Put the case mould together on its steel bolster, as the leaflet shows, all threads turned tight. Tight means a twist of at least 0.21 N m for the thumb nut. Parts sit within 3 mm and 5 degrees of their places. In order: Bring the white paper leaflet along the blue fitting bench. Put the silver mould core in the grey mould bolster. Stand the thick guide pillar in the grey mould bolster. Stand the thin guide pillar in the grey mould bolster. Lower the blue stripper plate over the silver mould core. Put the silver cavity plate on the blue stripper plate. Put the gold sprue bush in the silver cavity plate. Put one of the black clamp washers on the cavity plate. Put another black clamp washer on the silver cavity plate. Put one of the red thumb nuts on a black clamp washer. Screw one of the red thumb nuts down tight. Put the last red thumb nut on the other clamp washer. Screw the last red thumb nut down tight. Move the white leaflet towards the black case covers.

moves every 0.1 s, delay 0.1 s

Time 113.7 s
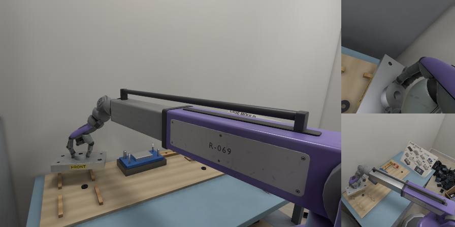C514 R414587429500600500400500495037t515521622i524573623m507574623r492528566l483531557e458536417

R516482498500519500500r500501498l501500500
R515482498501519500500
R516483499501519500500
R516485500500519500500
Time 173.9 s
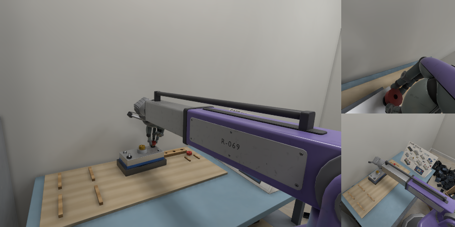C514 R482591480499600500554500584023t515526622i524564623m506564623r492528564l483531557e487539432

hold
hold
R500500500500501500500
hold
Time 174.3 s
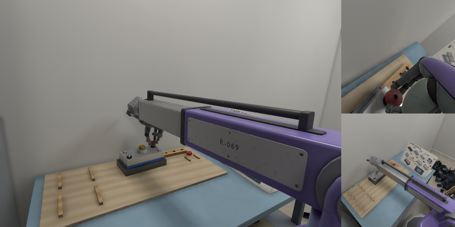C514 R482591480500600500570500572023t515526622i524564623m506564623r492528564l483531557e480539436

R500500499500500500500
R500500499500499500500t503511497i499493499m500494498
R500500498500498500500t500499500i500499500m500499500r500500501
R500500498500496500500i500501500m500501500r500500501
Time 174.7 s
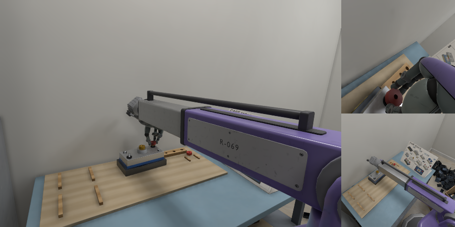C514 R482591480500600500569500572024t515526622i524564623m506564623r492528564l483531557e479539436

R500500498500494500500t500499500r500500499
R500500499500488500500i500501500m500501500r500500499
R500500499500480501500t500499500
R500500499500468501500t500495500i500504500m500505500r500500501
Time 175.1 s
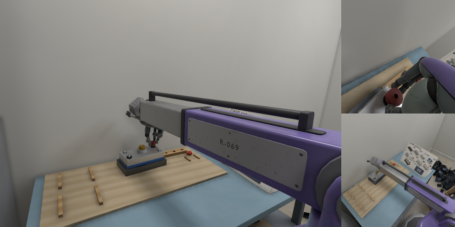C514 R482591479501600500559500581027t515525622i524567624m506566623r492528565l483531557e481540434

R501499499500456501500i499509499m500508499r500500504l499501504
R501499499500448500500t500497500i499509499m500508499r499502509l499500506
R502498499500446501500t500501500i500503499m500504500l500500510
R502498499500446501500t500501500i500499500m500499500r499502508l500501507
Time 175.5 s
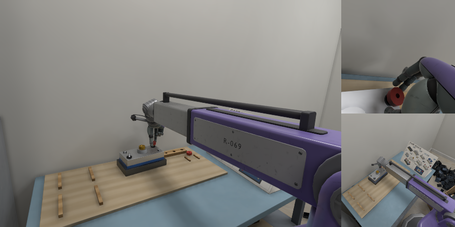C514 R482592479501600499498501600040t515521622i523576623m506575623r492529571l482532562e495540430

R503498500501446501500t500501500m500498500l500501506
R503498500500445502500r500501503l500501502
R502498500500445502500i500499500l500500502
R501498500500445502500l500500502
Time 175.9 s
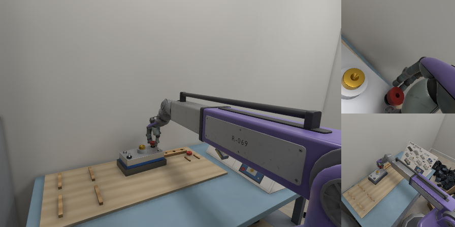C514 R482592479501600500429501570037t515522622i523574623m506573623r491531577l482532568e512540437

R501498500499445501500l500500503
R502498500499445501500l500500502
R501498500499445501500
R501498500499456501500
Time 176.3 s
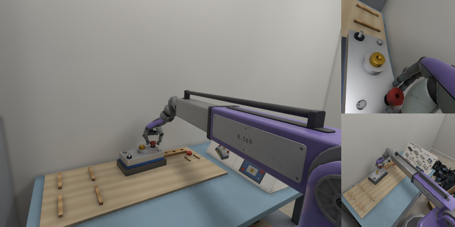C514 R482592479501600501400501499037t515522622i523573623m506573623r491531578l482532570e518540456

R501497500498478501500
hold
hold
R501499499
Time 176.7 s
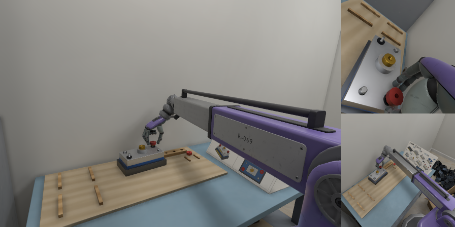C514 R482591479500600500405500470037t515522622i523573623m506573623r491531578l482532570e515540467

Rt500502500i500497500m500499500
R501499499500501500500t500505500i500494500m500495500
R501499499500503500500t500505500
R501499499500504500500t500505500i500494500m500496500
R501499499500504500500t500505500i500494500m500495500
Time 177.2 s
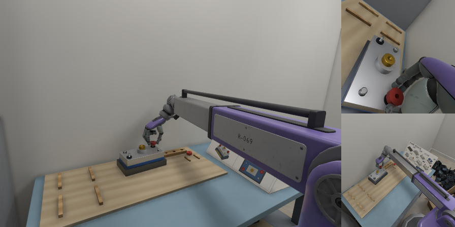C514 R482591479500600500404500472028t515526622i523568623m506569623r491531578l482532570e516540467

R501499500501503500500t500499500i500499500m500498500
R501499500501504500500t501508498i499495499m500497499r500499499l501500500
R501499499500508500500t502516495i499491498m500494498r500499496l501500497
R501499499500515500500t502522492i498487497m500491496l502499496
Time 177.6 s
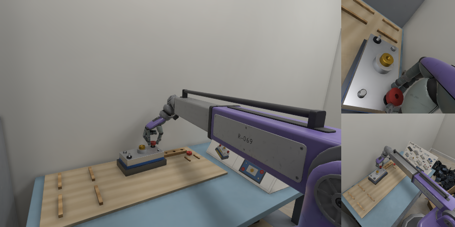C514 R482591479500600500402500478026t515527622i524567623m506567623r491531578l482532570e516540465

R501499499500531500500t502518494i499490498m500493497r500499496
R501499499500547500500t503514495i499492498m500495498r500499496l502499496
R501498499500555500500t503515495i499491498r500499496l501499496
R501499499501557500500t504517494i498490497m499493497r500499496l501499496
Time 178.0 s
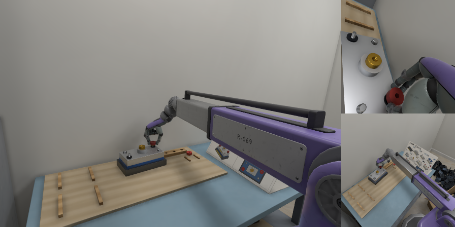C514 R482592479500600499404501529024t514528622i524566623m506567622r492530574l483531565e518540454

R501499499501557500500t504519493i498488497m499492497r500499496l501499496
R501498499501557500500t504520493m499491497r500499496l501500497
R500498499501557499500i498487497m500492497r500499496
R500498499501557499500r500499496l500501499
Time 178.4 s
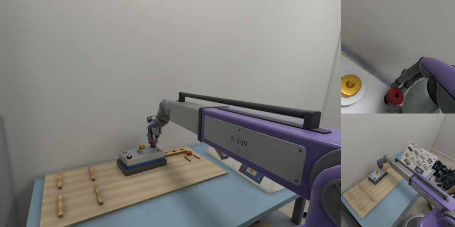C514 R482592479499600498456501590023t515528621i525567623m506566622r492529569l484530560e510540435

R500498499501557499500
R501498499501557499500r500500496l500501499
R501498500501557498500
R501498500500553498500
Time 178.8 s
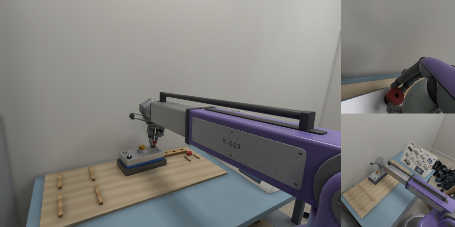C514 R482592479498600500536501593023t515528621i525566623m506566622r492528566l483531558e492540430

R501498500500534498500
R501498500500514499500
Rt505520493r500501497l501500500
Rt505517494i498489497m500494498
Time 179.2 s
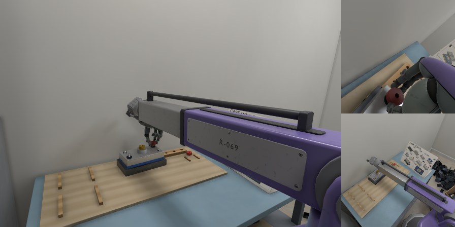C514 R482592479499600500570500572023t514528622i524566623m506566622r492528565l483531557e480540435

Rt505514496i498491498m500496499
Rt502507498i499495499m500498499r500500499
R501498499500498500500t499500500i500499500m500499500r500500501l500500501
R501498499500496500500i501500500m500500499
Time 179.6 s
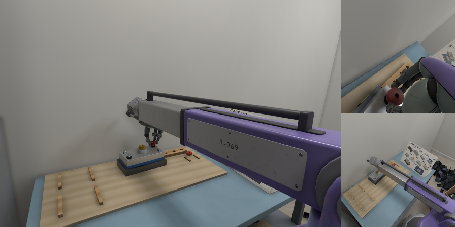C514 R482592479500600500569500572024t515527622i524567623m506567622r493529564l483531557e479540436

R501498499500494500500t500499500i500501500m500501500
R501498499500488500500
R502499499500480500500t500499500i499501500m500501500
R502499499500469500500t500496500i500504500m500504500
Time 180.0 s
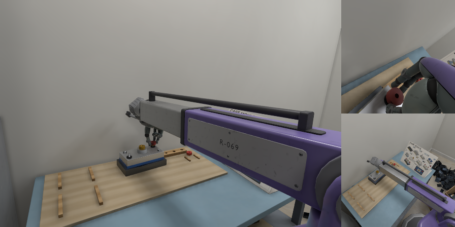C514 R482591479500600500559500581028t514526622i525569623m506568622r493529566l483531557e481540434

R501499499500456501500m500505500
R502499499500449501500i500504500r500500502l500500502
R503498499500446501500m500501500r499500503
R502498499501445501500i499501500l499500508
